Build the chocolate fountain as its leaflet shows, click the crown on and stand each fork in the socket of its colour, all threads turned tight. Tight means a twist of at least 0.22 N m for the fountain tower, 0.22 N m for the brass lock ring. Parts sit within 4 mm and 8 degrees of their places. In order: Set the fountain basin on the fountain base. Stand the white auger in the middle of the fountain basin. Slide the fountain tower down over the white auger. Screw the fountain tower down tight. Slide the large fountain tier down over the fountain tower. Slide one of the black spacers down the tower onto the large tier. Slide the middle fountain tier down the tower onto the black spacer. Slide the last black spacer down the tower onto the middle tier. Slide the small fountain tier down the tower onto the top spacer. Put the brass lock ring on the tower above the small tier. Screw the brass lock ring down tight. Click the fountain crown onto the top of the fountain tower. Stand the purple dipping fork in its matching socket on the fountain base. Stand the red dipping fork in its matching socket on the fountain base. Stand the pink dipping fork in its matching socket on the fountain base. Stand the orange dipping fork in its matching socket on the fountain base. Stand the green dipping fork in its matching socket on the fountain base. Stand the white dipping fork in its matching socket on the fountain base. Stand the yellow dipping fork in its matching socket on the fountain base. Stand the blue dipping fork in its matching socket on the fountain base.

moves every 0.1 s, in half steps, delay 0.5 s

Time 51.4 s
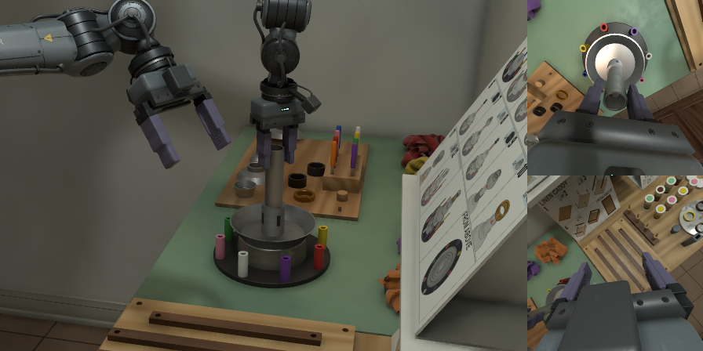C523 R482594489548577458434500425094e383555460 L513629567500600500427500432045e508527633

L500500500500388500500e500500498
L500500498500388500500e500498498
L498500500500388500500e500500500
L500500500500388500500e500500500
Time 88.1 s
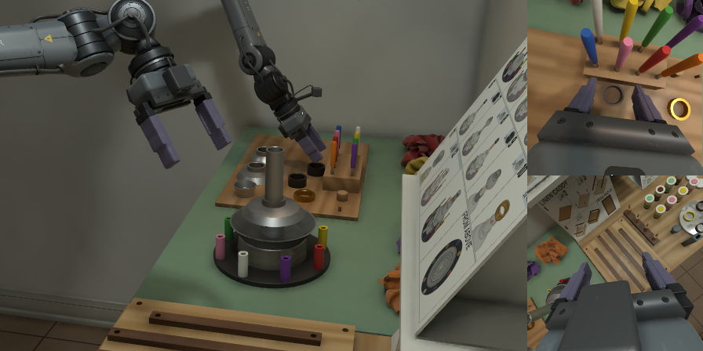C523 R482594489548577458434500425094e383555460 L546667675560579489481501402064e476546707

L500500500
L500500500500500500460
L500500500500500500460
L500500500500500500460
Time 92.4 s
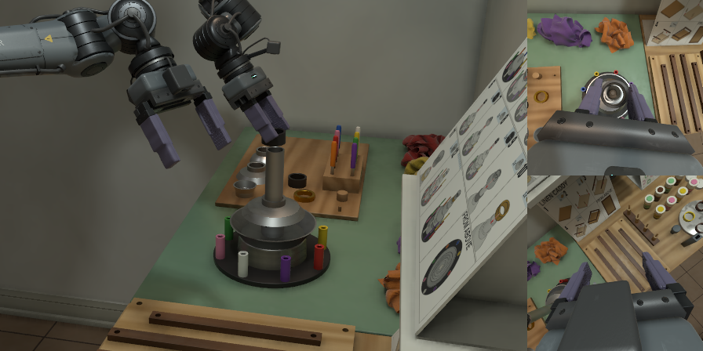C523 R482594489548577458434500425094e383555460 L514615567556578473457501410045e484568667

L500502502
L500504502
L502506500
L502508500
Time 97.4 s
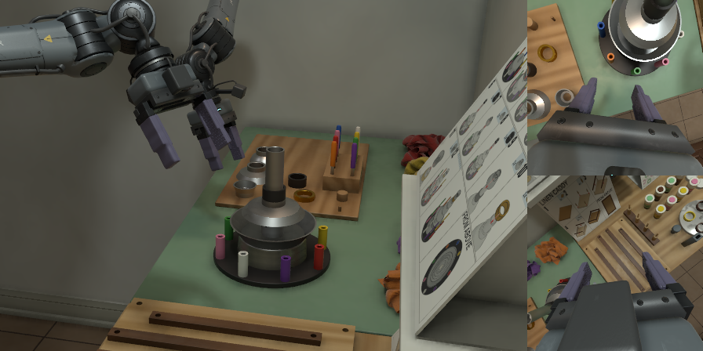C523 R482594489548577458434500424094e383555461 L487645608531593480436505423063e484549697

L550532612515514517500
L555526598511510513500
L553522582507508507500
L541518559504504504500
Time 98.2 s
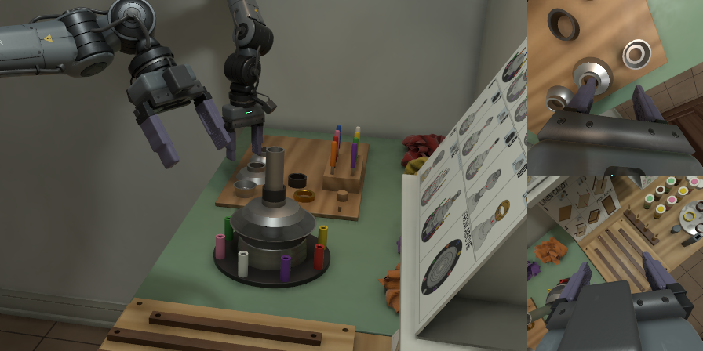C523 R482594489548577458434500425094e383555460 L497660657502600498418500442066e479537710

L502514504e509502491
L505528508e509510487
L504534506
L500534504
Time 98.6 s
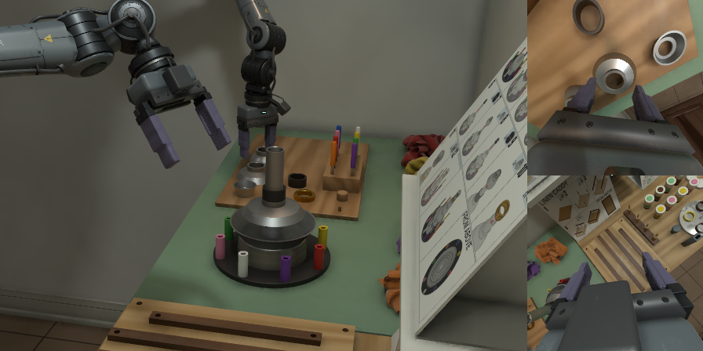C523 R482594489548577458434500425094e383555460 L504662667500600499417500444066e479536710

L502528502
L500522502
L500512500
hold
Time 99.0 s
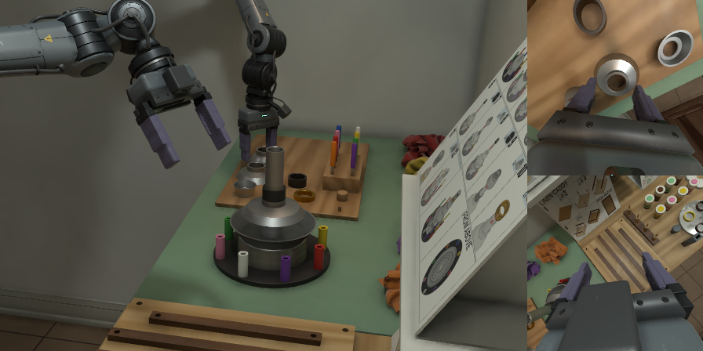C523 R482594489548577458434500425094e383555460 L505666667500600499417500444066e480537708

hold
L500500500500502500460
L500500500500502500460
L500500500500500500460
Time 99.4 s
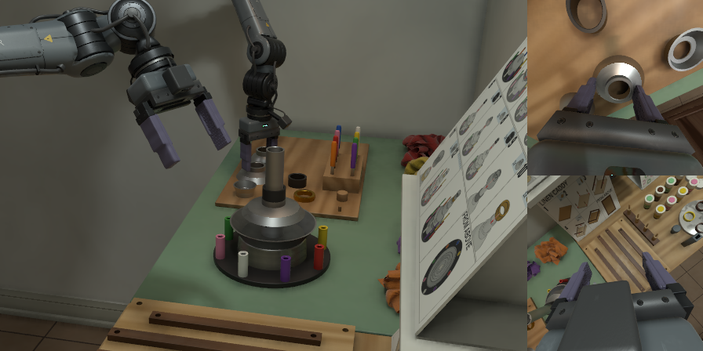C523 R482594489548577458434500425094e383555460 L505672668500600500417500444066e481542705

hold
L500500500500500500460
L500500500500500500490
L500500500500500500490
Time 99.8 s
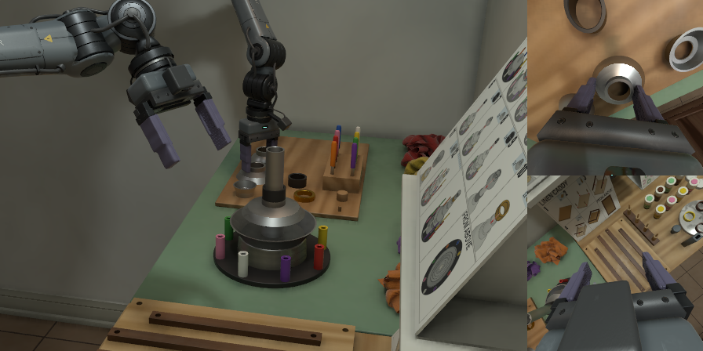C523 R482594489548577458434500425094e383555460 L505672668500600500417500444066e481542705

L500500500500500500490
hold
hold
hold
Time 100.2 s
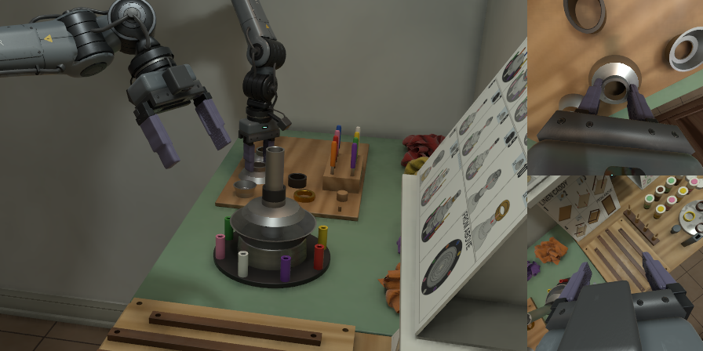C523 R482594489548577458434500425094e383555460 L505672668500600500417500444046e481542705

hold
L500480500
L499456494
L504432478
L504416457
L505408437
L505408421
L508412409
L508418403e552484451
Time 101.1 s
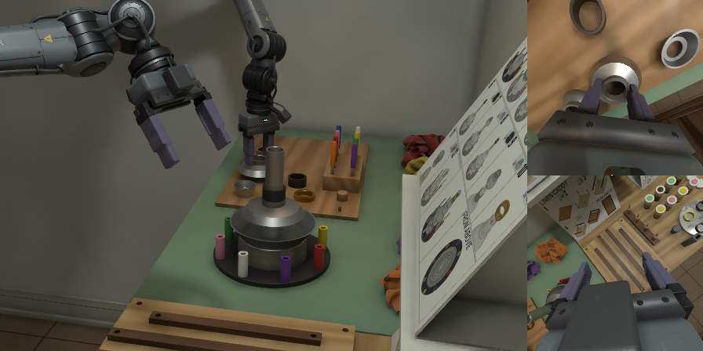C523 R482594489548577458434500425094e383555460 L505666667500600500417500444046e480539707

L507424399
L507430397
L507436391
L509440389e562478406
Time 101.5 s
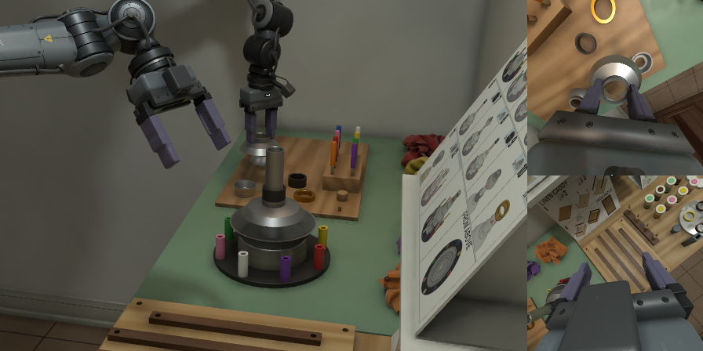C523 R482594489548577458434500425094e383555460 L506643649501600499417500444046e485531707

L508444387e563458394
L508448387e557446387
L508454385e546442380
L510458383e532456379
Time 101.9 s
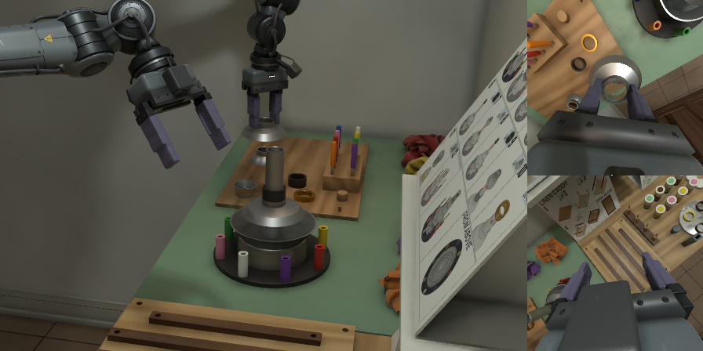C523 R482594489548577458434500425094e383555460 L508627626500600499417500444046e497529692

L510466381500500500500e519464376
L508476383e508472383
L508490401e500488402
L505502421
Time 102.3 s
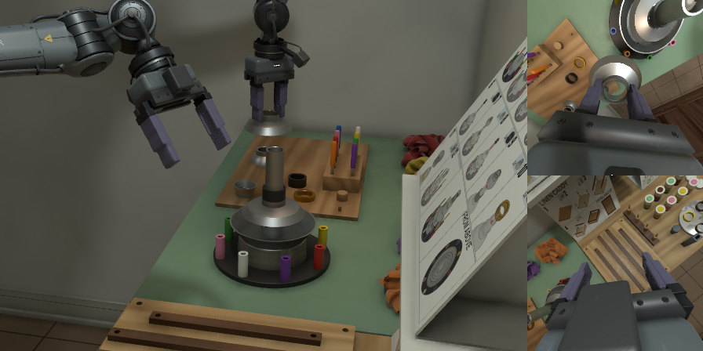C523 R482594489548577458434500425094e383555460 L510617603500600500417500444046e507521674

L502514454
L502524478
L501530494
L500530498
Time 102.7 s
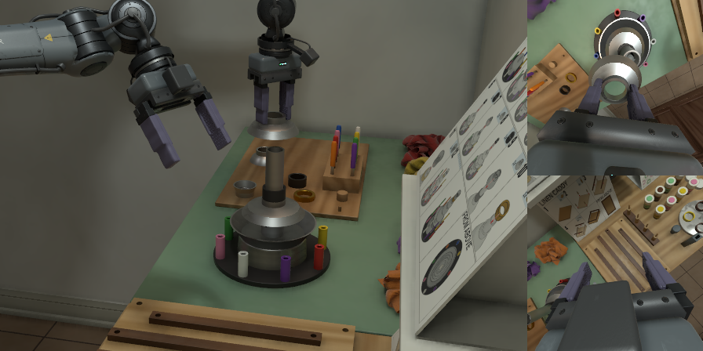C523 R482594489548577458434500425094e383555460 L512610575500600500417500444046e512512642

L500518500
hold
hold
hold
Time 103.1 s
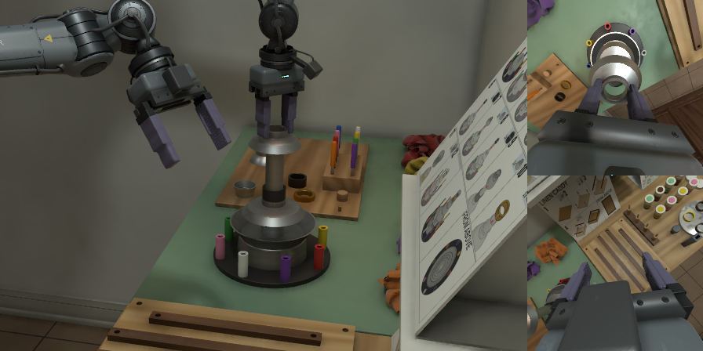C523 R482594489548577458434500425094e383555461 L512615568500600500417500444046e511515635

L500500500
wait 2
L500502500
L502506498
L502508498
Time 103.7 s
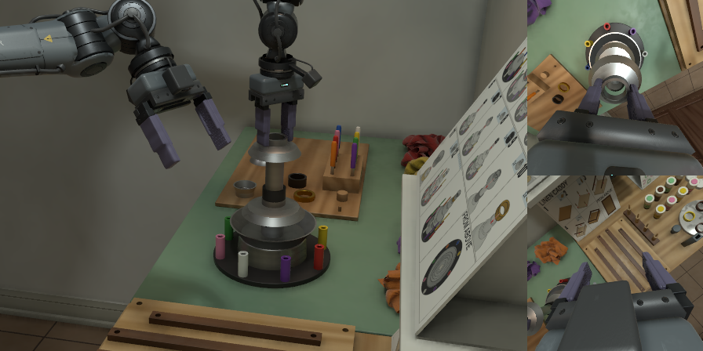C523 R482594489548577458434500425094e383555461 L512617568500600500417500444046e511517634

L500508498
L500508498
L500508498
L500508500
L500508502
L500506500
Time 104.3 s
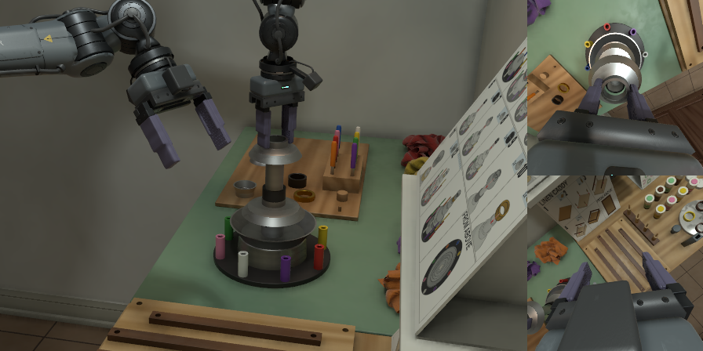C523 R482594489548577458434500425094e383555461 L513619568500600500417500444046e510518634

hold
hold
hold
L500516502
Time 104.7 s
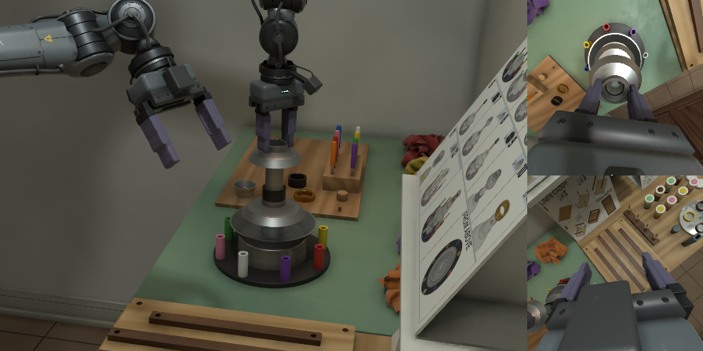C523 R482594489548577458434500425094e383555461 L512621568500600500417500444046e510519633

L500534502
L500548500
L500554498
L500554500
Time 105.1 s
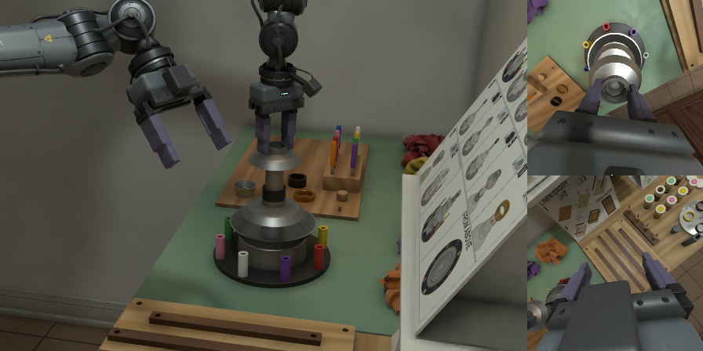C523 R482594489548577458434500425094e383555461 L512621568500600500417500444046e510519633

L500548500
L500534500
L500520500
hold
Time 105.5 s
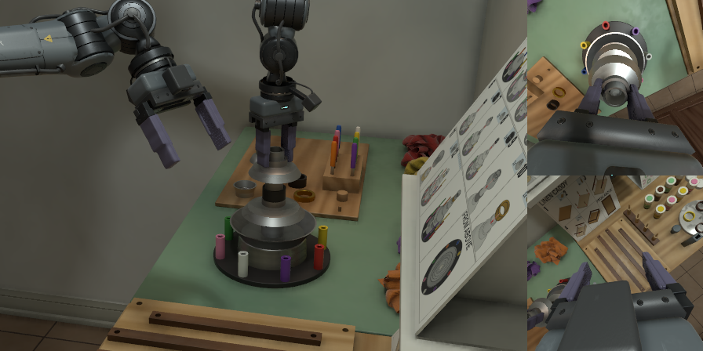C523 R482594489548577458434500425094e383555461 L513631568500600500417500444046e509525631

L500502498
hold
L500500500
L500500500500500500518
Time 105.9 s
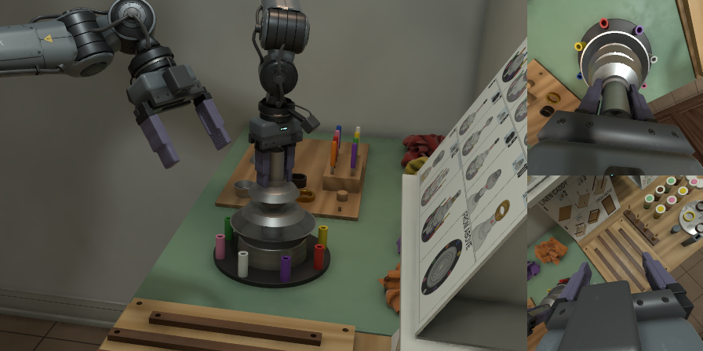C523 R482594489548577458434500425094e383555461 L512639568500600500417500444046e507530630

hold
hold
hold
hold
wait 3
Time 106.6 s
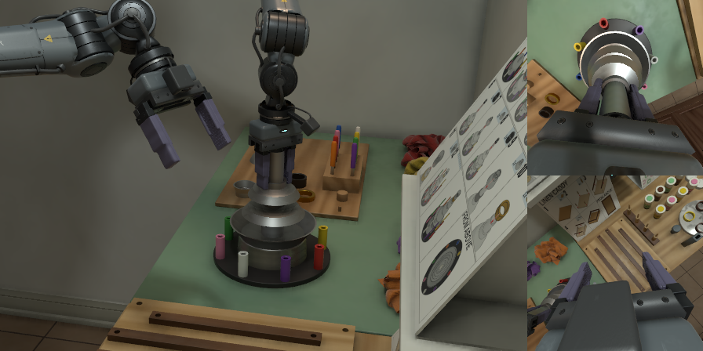C523 R482594489548577458434500425094e383555461 L513640568500600500417500444055e507530630

L500482500
L500458500
L502432502
L501416506
L503418512
L504432522
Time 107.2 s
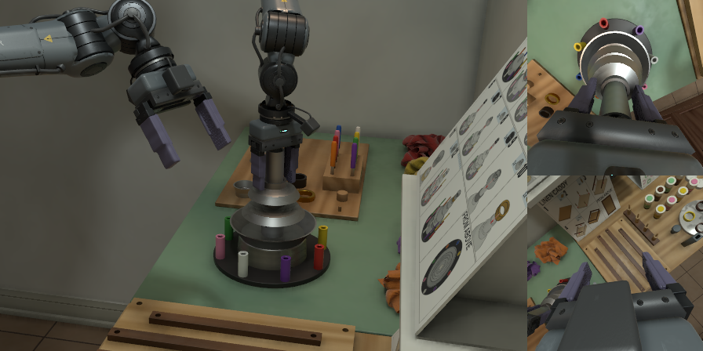C523 R482594489548577458434500425094e383555461 L512638568500600500417500444064e507529630

L505458536
L508484551e508480543
L514512573
L518532589
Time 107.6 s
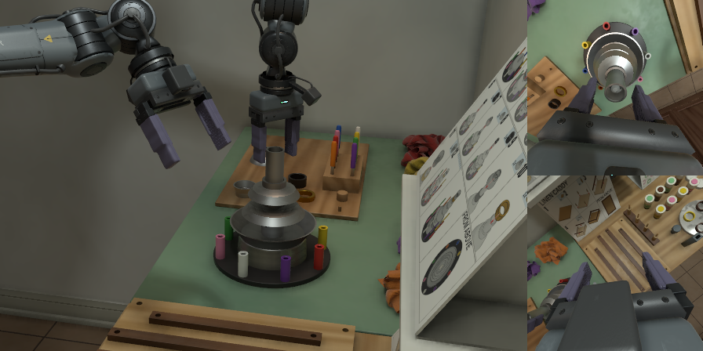C523 R482594489549577458434500425094e383555461 L513621569501600499417500444064e510519635

L519550599
L519560601
L519564603
L519564601500500500503
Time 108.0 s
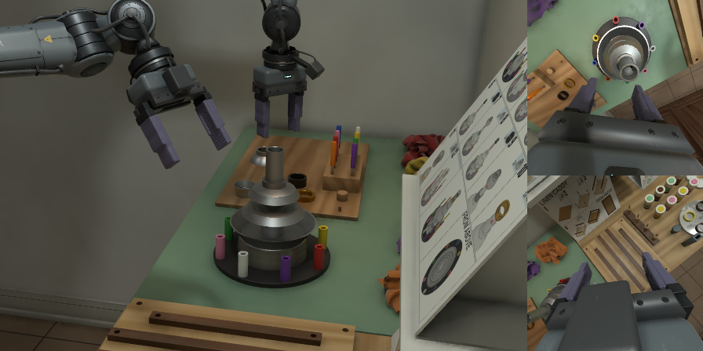C523 R482594489548577458434500425094e383556461 L515617580501600500417500444064e512515646

L521566601
L521566599e481516556
L519566599e478518552
L518566597e474528550
